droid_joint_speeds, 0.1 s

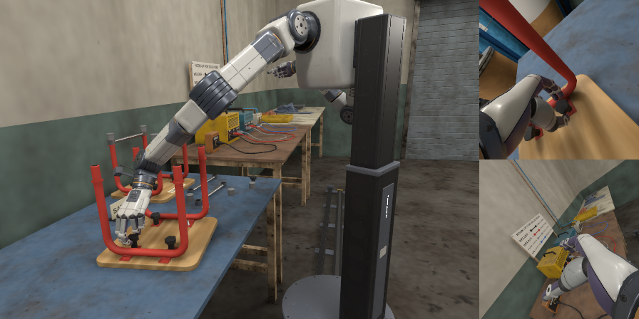R joints 14 23 -10 135 -10 -69 106, 570 -232 1260, 85 46 -25, 49 -86 11, 96, tips 15 -12 123, 21 106 124, 4 106 125, -13 107 122, -28 104 102. L joints -8 60 -20 62 35 -69 125, 250 708 783, 1 0 -100, 57 -82 1, 39, tips 16 -20 124, 23 -74 125, 7 -74 125, -10 -41 62, -22 -39 59. Torso joints 851. Base. Camera -559 958 1201, 74 -62 -25, -65 -76 -4

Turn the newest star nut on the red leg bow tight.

[0.00, 0.00, 0.00, 0.01, 0.00, 0.00, 0.00, 0.00, 0.000, 0.000, 0.000, 0.000, 0.000, 0.000, 0.000, 0.000, 0.000, 0.000, 0.000, 0.000, 0.000, 0.000, 0.000, 0.85, -0.39, 0.17, -1.06, 0.07, -0.70, 0.49, 0.61, -0.005, -0.023, -0.005, 0.000, 0.023, 0.000, 0.000, 0.023, 0.000, 0.000, 0.005, 0.012, 0.000, 0.000, 0.000, 0.000, 0.000, 0.000, 0.00]
